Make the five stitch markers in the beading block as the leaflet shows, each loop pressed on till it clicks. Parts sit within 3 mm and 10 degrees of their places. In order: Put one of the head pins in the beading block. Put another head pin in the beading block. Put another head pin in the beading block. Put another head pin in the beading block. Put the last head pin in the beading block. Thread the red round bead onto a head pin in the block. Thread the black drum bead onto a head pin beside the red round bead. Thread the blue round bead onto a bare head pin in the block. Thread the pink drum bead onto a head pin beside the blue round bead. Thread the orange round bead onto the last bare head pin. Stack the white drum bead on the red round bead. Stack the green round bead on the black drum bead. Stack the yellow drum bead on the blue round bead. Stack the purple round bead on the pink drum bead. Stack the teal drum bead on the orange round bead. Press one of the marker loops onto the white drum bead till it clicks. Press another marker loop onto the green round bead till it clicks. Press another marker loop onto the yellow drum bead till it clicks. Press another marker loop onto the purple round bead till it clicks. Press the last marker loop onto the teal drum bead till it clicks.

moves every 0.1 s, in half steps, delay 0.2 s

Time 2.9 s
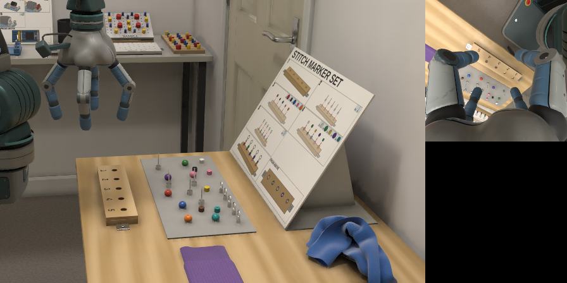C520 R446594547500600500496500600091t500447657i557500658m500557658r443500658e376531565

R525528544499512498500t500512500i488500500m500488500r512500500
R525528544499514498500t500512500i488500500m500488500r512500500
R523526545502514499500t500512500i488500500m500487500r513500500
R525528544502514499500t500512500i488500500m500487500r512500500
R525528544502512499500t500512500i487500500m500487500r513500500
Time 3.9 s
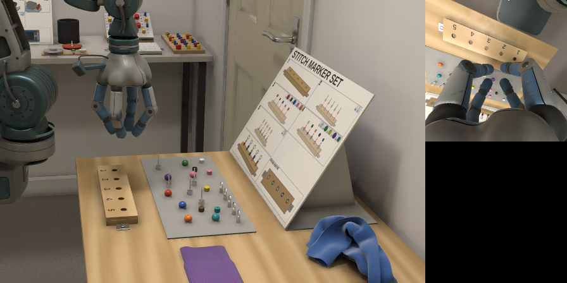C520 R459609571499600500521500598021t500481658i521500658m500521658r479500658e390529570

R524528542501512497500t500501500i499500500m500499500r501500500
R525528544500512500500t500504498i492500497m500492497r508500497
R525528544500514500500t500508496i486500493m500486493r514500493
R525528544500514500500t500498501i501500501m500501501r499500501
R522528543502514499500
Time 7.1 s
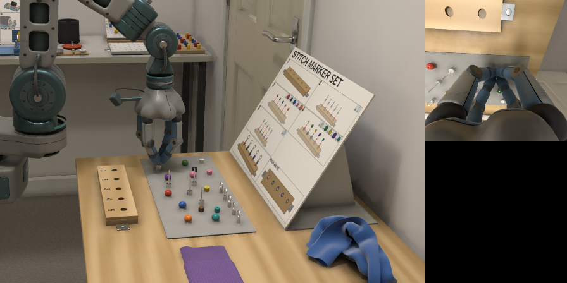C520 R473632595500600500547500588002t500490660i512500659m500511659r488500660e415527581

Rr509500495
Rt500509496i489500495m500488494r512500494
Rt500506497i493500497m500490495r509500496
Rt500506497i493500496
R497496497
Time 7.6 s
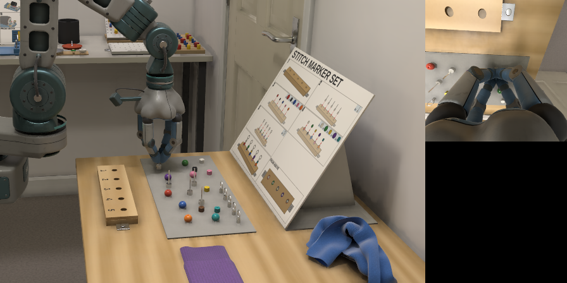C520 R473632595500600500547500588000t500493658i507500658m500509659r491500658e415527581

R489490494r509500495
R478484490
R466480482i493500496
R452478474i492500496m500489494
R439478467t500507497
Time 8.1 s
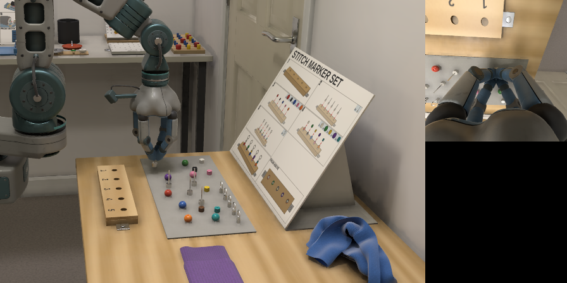C520 R469629592500600500547500588000t500493658i508500657m500509659r491500658e409526579

R436484466500500500500
R439488469e434512445
R447494472e458506420
R459500476e478500422
R470506486e491496447
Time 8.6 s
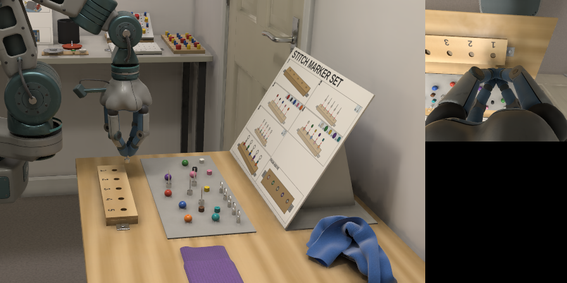C520 R453625584501600500548500588000t500493659i508500657m500509659r491500658e390529566

R485504495e498496475
hold
hold
hold
hold
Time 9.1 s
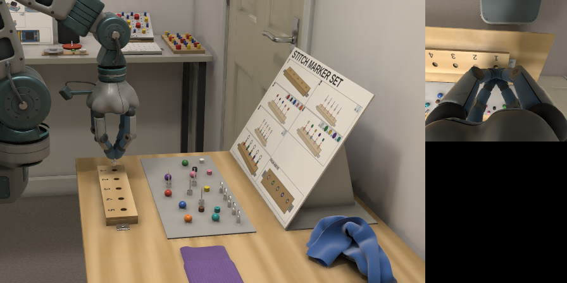C520 R450626582500600500548500588000t500493659i508500657m500509659r491500658e389529559

R500502500
R501506497
R503508497t500507496i493501496m501489494r509501495
R501508497i493501496m501489494r509501495
R500510500i492501496m501489494r509501495e510496492
R500510500i493501496r509501495
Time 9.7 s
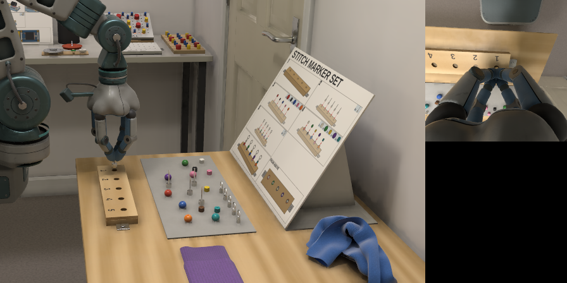C520 R450628582500600500548500588000t500493658i507500657m500509659r491500658e390528560

R499510498i493501496r509501495
R500508500i492501496m501488493r509501495
R500508500i493501496m501488493r508502495
Ri493502496m501488493r508502495
Ri493502496m501488494r508502496
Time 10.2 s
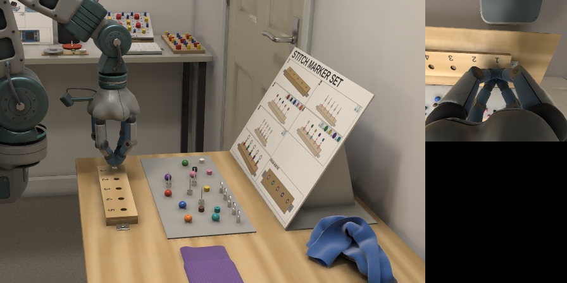C520 R450630582500600500547500588000t500493658i507500657m500509658r491500658e392528559

Ri493502496m501488494r509502496
Ri493502496r509502496
Rt500504498i495501498m501492496r506501497e504498494
Rt500501499i499500499m500498499r501500499
R500498500t500498500i502500500m500502500r498500500
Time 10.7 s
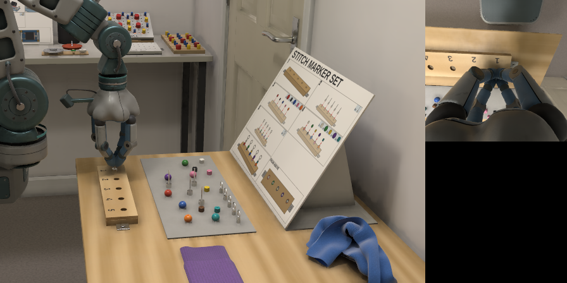C520 R450630582500600500548500588000t500493658i507500657m500509659r491500658e393527559

R501496502t500497500i504500500m500504500r496500500e501498493
R500494500t500493499i507500499m500506499r494500499e502498488
R499486498t500490499i509500500m500509499r491500499e495500489
R502474499500502500500t500493499i506500500m500505499r495500499e491500489
R511460500e494498490
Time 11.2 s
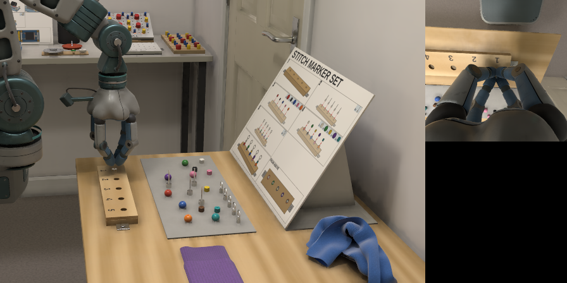C520 R450629582500600500548500588011t500486658i514500657m500515658r485500658e393527557

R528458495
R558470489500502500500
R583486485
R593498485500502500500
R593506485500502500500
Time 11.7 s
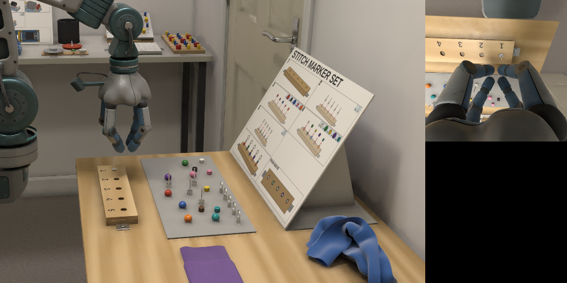C520 R461620580500600500549500587017t500482657i517500657m500518658r482500657e398526559

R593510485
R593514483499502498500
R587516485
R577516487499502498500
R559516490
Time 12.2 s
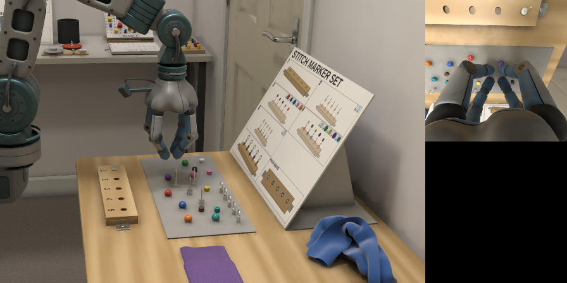C520 R485623576499600500550500586017t500482657i517500657m500518658r482500657e420529564

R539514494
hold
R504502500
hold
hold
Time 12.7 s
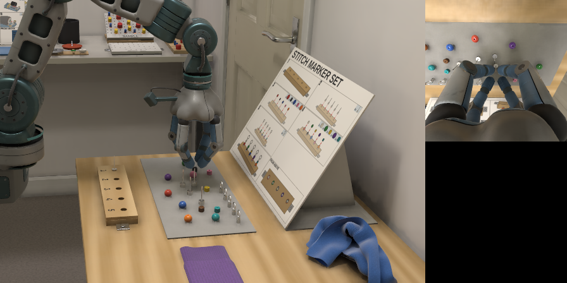C520 R494626574500600500551500586017t500482657i517500657m500518658r482500657e429531565

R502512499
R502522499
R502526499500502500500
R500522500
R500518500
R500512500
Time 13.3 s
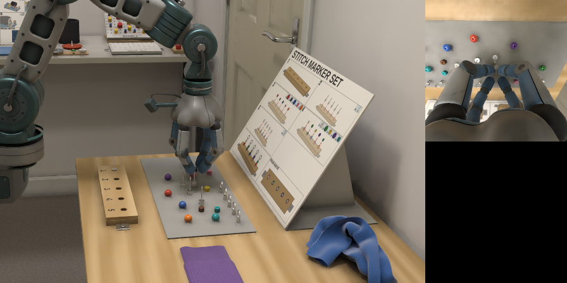C520 R494630574500600500552500586017t500482657i517500657m500518658r482500657e431532566

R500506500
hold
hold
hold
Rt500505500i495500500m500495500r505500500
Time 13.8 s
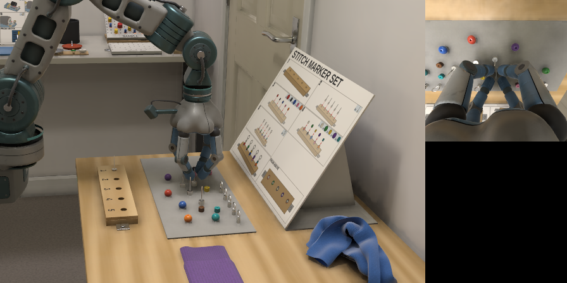C520 R494632574500600500552500586017t500482657i517500657m500518658r482500657e432533566

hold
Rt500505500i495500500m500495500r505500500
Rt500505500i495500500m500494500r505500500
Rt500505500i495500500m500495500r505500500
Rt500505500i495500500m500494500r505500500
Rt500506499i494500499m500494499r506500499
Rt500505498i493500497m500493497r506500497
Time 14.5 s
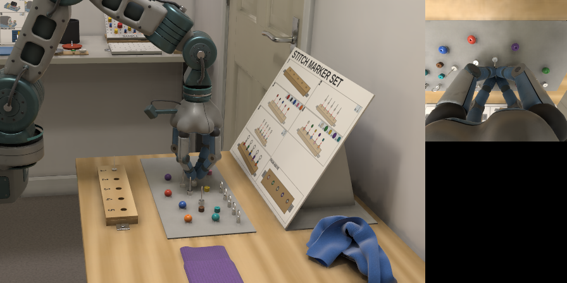C520 R494632574500600500552500586004t500489658i512500659m500512659r488500658e432533566

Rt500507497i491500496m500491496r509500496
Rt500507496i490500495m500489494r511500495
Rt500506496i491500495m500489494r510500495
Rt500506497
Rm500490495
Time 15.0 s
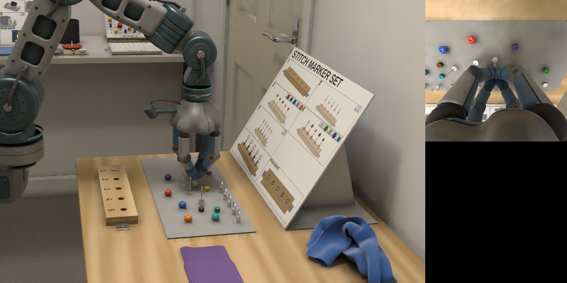C520 R494632574500600500552500586000t500492658i508500658m500509658r491500658e432533566

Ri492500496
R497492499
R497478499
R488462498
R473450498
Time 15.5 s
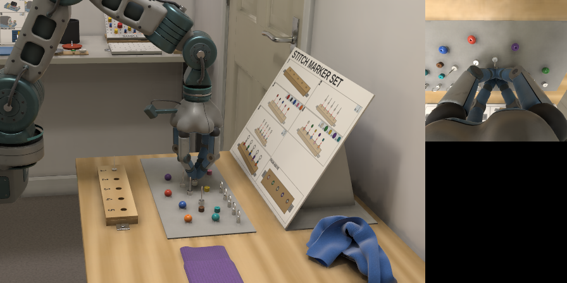C520 R494631574500600500552500586000t500492658i507500657m500509658r491500658e430532566

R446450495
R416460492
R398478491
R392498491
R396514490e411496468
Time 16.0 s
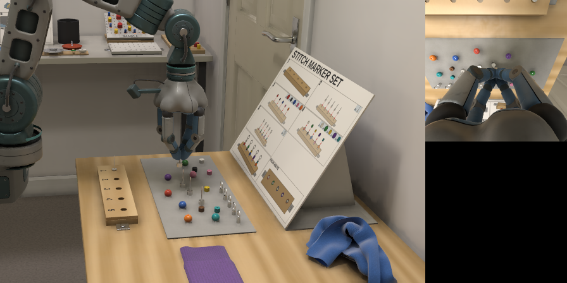C520 R481620573501600500552500586000t500492658i507500657m500509658r491500658e411527562

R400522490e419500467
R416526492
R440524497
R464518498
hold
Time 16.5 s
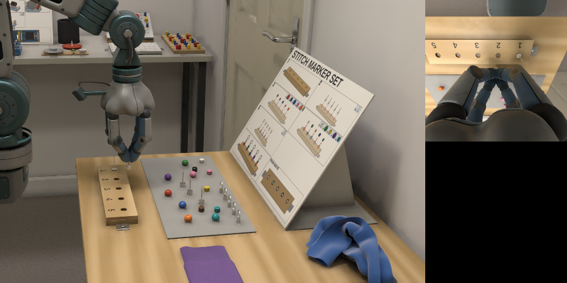C520 R456624570501600500552500586000t500492658i507500657m500509658r491500658e392527555

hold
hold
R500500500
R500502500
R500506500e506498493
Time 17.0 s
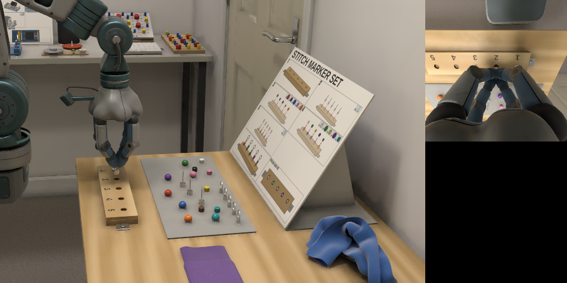C520 R453626570500600500552500586000t500492658i507500657m500509658r491500658e391527555

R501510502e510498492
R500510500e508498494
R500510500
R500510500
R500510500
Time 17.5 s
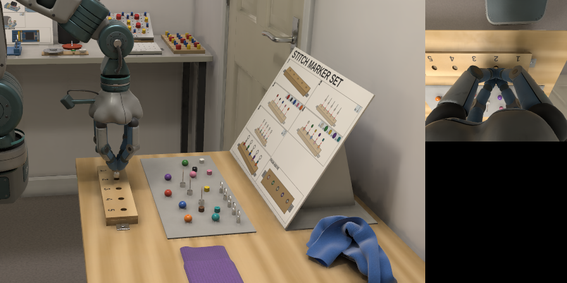C520 R453628570500600500552500586000t500492658i507500657m500509658r491500658e393526554

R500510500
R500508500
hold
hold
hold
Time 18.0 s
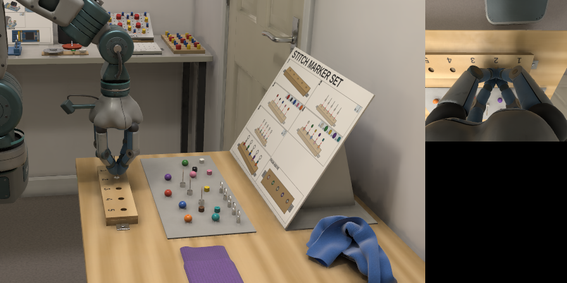C520 R453630570500600500552500586000t500492658i507500658m500509658r491500658e394526554

Rt500503499i496500498m500495498r505500498
R500498500t500501500i499500500m500501500r499500500
R500496500t500498500i502500500m500502500r498500500
R500494500t500496500i504500500m500504500r496500500
R500486500t500490499i510500499m500509499r491500499
R502474499m500508499r493500499
R515460500t500495500i506500500m500505499r496500499
R535454500m500501499
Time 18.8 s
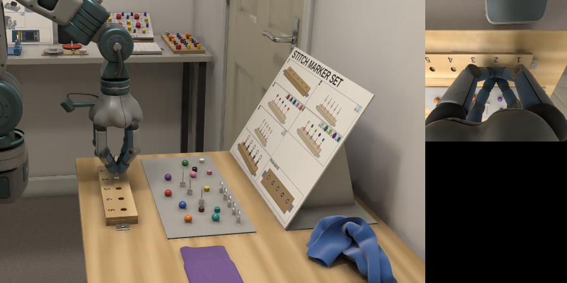C520 R453628570500600500552500586011t500486658i514500657m500515658r485500658e392526553

R565466501e547500508
R590484501
R598506500
R590520503
R565528501
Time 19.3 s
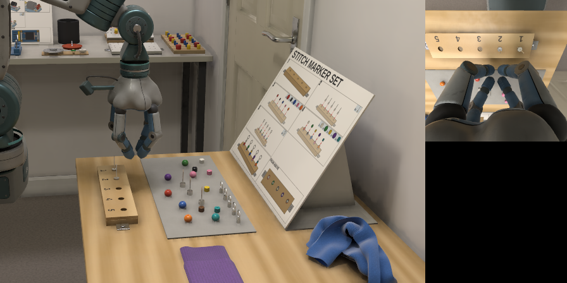C520 R468620570499600500552500586016t500483658i518500658m500517657r482500657e406527557

R541528500
R518518501
hold
R500500500
hold
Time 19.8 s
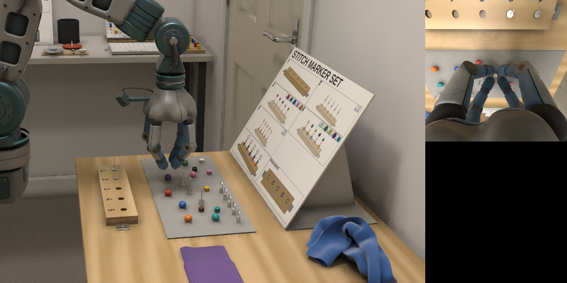C520 R481626570499600500552500586016t500483658i518500658m500517657r482500657e417529559

R503500501
R510494502
R521492504
R534498508
R539508510
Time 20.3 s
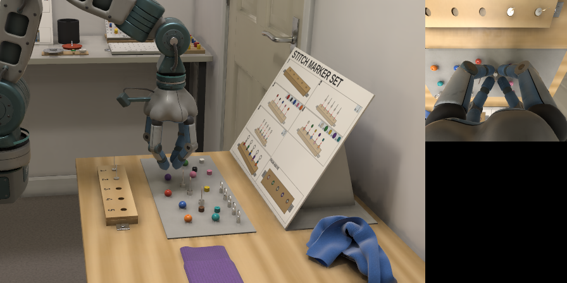C520 R482625571500600500552500586016t500483658i518500658m500517657r482500657e418530560

R526508506
hold
hold
hold
R502512499
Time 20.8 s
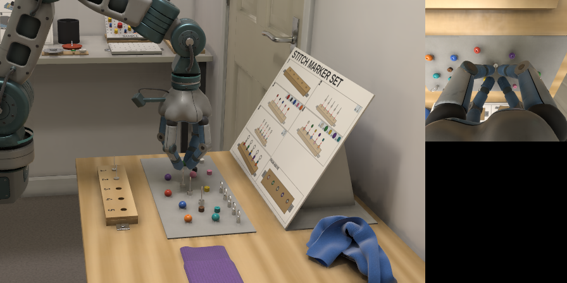C520 R488626572500600500552500586016t500483658i518500658m500517657r482500657e423531561

R501522497
R501526497
R500524500
R500518500
R500512500
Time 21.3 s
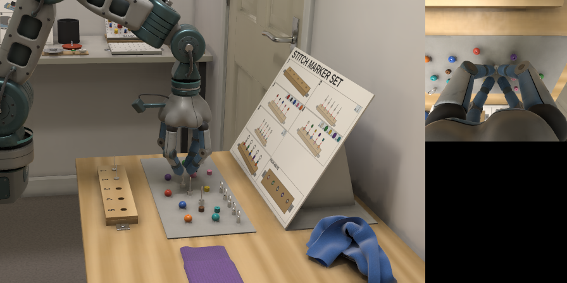C520 R488630572500600500552500586016t500483658i518500658m500517657r482500657e425532562

R500506500
hold
hold
hold
Rt500506500i495500500m500496500r505500500
hold
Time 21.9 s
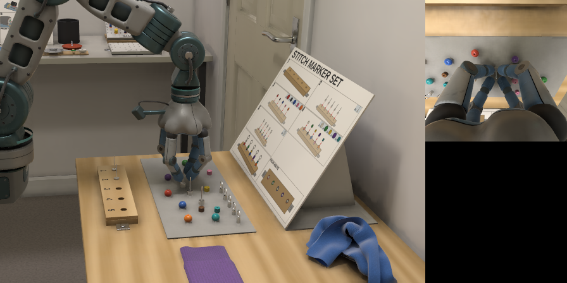C520 R488632572500600500552500586016t500483658i518500658m500517657r482500657e426532562

Rt500506499i494500500m500496500r505500500
Rt500506499i494500500m500495500r505500500
Rt500506500i494500500r505500500
Ri494500499m500495500r506500500
Rt500505499i494500499m500494500r507500499
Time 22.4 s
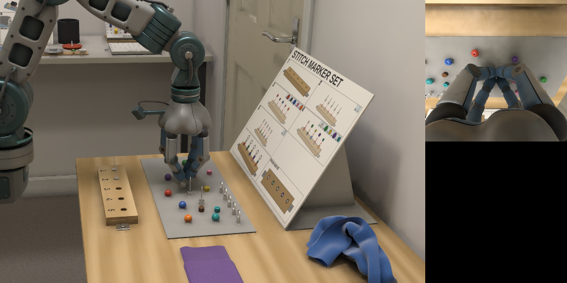C520 R488632572500600500552500586004t500489659i512500659m500513658r488500658e426532562

Ri494500498m500493499
Rt500507497i491500496m500494497r508500496
Rm500494496
hold
Rt500507496i491500495m500492495r509500495
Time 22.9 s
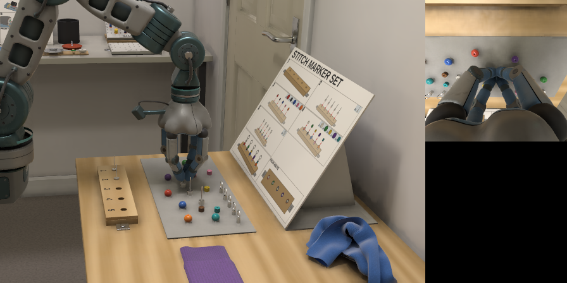C520 R488632572500600500552500586000t500493659i508500658m500510658r491500659e426532562

R495496498
R484488494m500491496
R469480487t500506497m500492496
R450478480
R434480471
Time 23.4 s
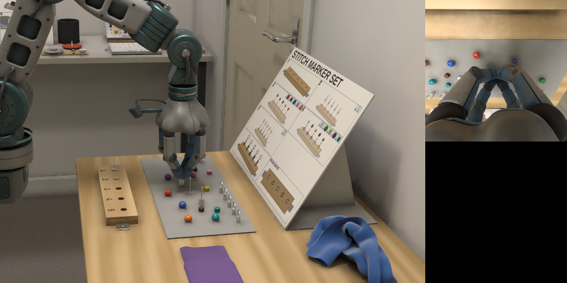C520 R485630570500600500552500586000t500494658i507500658m500510658r491500658e422531561

R417480463i491501495m500491495r509501495
R410482462i491501495r510501495
R410488462i491501495r510501495
R424496469
R444502476
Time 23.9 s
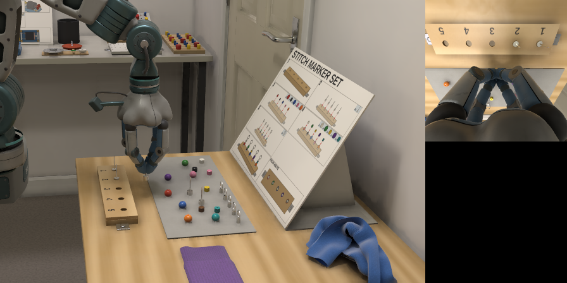C520 R464626561501600500552500586000t500494658i507500658m500510658r491500658e400527554

R466504486i491501495r510501495
Ri491501495r510501495
R497500499i491501495r510501495
Ri491502495r510502495
Ri491502495r510502495
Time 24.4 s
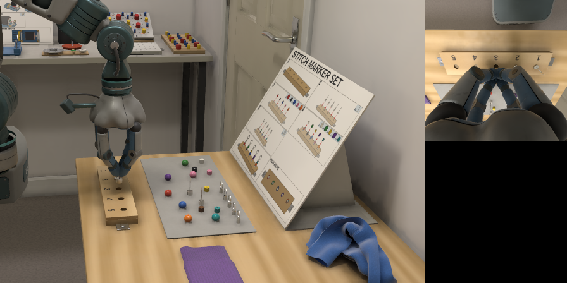C520 R456626558500600500552500586000t500494658i507500658m500510658r491500658e392526552

R500502500i491502495r510502495
R499506498i491502495r510502495
R498510496i491502495r510502494
R498510496i491502495r510502494
R498510501i491502495r510502494
R498510501i491502495r510502495
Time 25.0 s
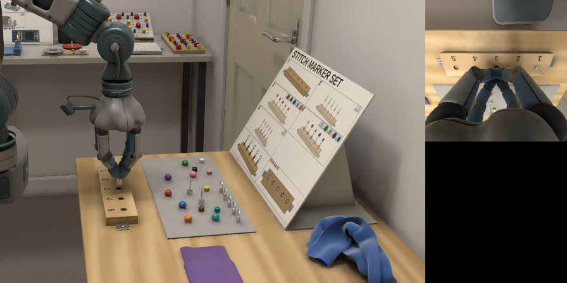C520 R455627557500600500552500586000t500494658i507500658m500510658r491500658e393526552

R500510500i491502495r510502495
R500510500i491502495r510502495
R500508500i491502495r510502495
Ri491502495r510502495
Ri491502495r510502495
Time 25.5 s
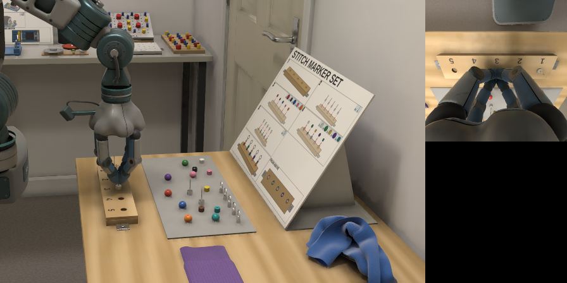C520 R455630557500600500552500586000t500494658i507500658m500510658r491500658e395526552

Ri491502495r510502495
Ri491502495r510503495
Rt500503499i495501498m500495498r505501498
R500498500t500501500i499500500m500499500r500500499
Rt500498500i502500500m500502500r498500500
R501496502t500496499i504500499m500504499r496500499
R501492502t500487500i510500499m500510499r491500499
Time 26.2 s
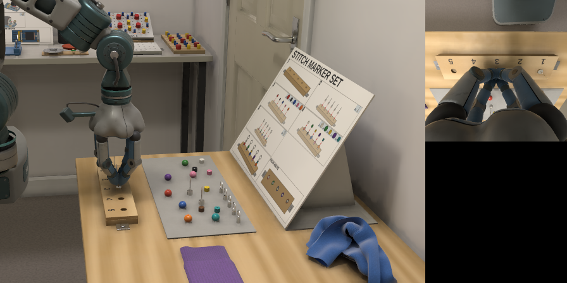C520 R455630557500600500552500586000t500493659i508500658m500511658r490500659e394526552

R500482500t500489499r492500499
R509472501t500494500i506500500m500503500r496500500
R527464502r499500500
R552466506t500501500
R576476511e563504506
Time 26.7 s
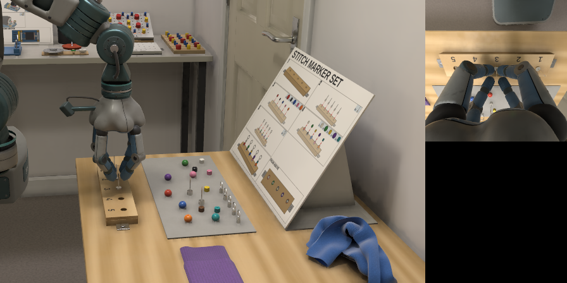C520 R457625558500600500552500586019t500482658i517500657m500519658r482500658e394526552

R591488514
R596498512
R594506512
R588514513
R572518511
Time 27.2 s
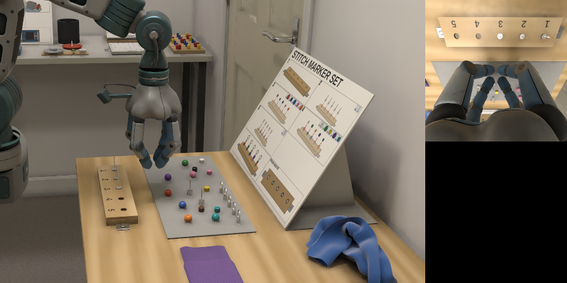C520 R478621561499600500552500586016t500482658i517500657m500518658r482500658e414529556

R551522507
R528518504
R512508502
hold
hold
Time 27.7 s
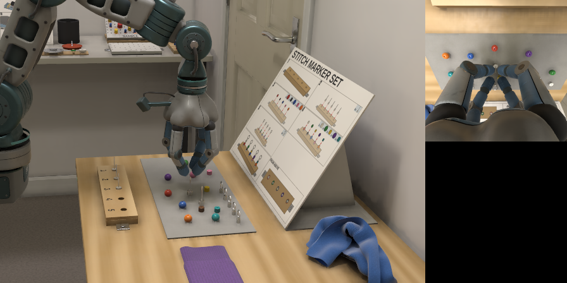C520 R492626562499600500552500586016t500482658i517500657m500518658r482500658e426533558

hold
R499512498
R501522497
R502526499
R500524500
